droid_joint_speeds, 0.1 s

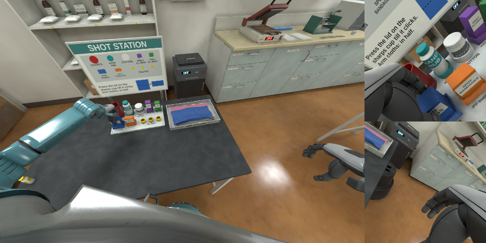R joints 12 111 -35 139 39 -37 75, 357 -377 203, 0 0 -100, 100 -1 0, 62, tips 15 8 124, 21 86 125, 4 85 125. L joints 11 58 -15 96 31 -58 45, 476 488 72, 1 2 -100, -91 -41 -2, 30, tips 15 -24 124, 21 -69 125, 4 -69 125. Torso joints 359. Base. Camera 125 17 610, 61 14 -78, 22 -98 0

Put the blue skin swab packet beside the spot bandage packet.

[0.00, 0.00, 0.00, 0.00, 0.00, 0.00, 0.00, 0.35, 0.000, 0.000, 0.000, 0.000, 0.000, 0.000, 0.000, 0.000, 0.000, -0.01, -0.04, -0.02, -0.05, -0.04, 0.05, -0.01, 0.85, 0.000, 0.000, 0.000, 0.000, 0.000, 0.000, 0.000, 0.000, 0.000, 0.000, 0.000, 0.000, 0.00]
